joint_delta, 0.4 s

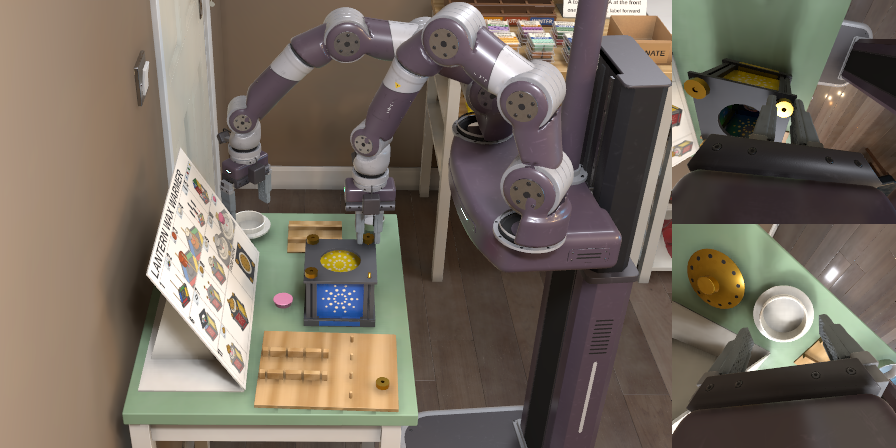R joints 3 57 12 68 0 43 -134, 565 -213 70, 0 0 -100, -74 -67 0, 92. L joints -33 11 39 106 0 25 121, 327 14 134, 0 0 -100, -100 5 0, 23. Torso joints 755. Base. Camera 552 1551 1213, -9 -82 -56, -100 9 1

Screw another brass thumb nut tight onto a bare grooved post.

R500499500501500500500500 L499501499500499502397494 B500500500
